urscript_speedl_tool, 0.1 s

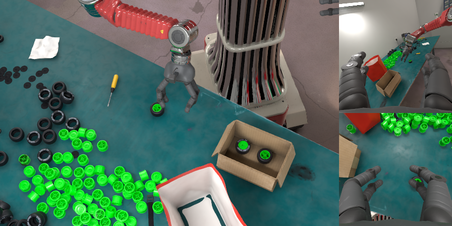R -73 1368 782, -14 84 -53, -96 2 28, 63, tips 18 -39 146, 18 39 146, -18 40 146, -18 -39 146. L 376 1090 874, -97 7 -22, -17 41 90, 126, tips 18 74 147, 18 -74 147, -18 -74 147, -18 74 147. Camera 2241, -6 88 48, 100 7 0

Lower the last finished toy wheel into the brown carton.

speedl(in_tool([-0.037, 0.073, 0.013, -0.03, 0.13, 0.11]), a=5) # right
rq_move(127) # right
set_thumb([0.000, 0.000, 0.000]) # right
set_index([0.000, 0.000, 0.000]) # right
set_middle([0.000, 0.000, 0.000]) # right
set_ring([0.000, 0.000, 0.000]) # right
speedl(in_tool([0.000, 0.000, 0.000, 0.00, 0.00, 0.00]), a=5) # left
rq_move(0) # left
set_thumb([0.000, 0.000, 0.000]) # left
set_index([0.000, 0.000, 0.000]) # left
set_middle([0.000, 0.000, 0.000]) # left
set_ring([0.000, 0.000, 0.000]) # left
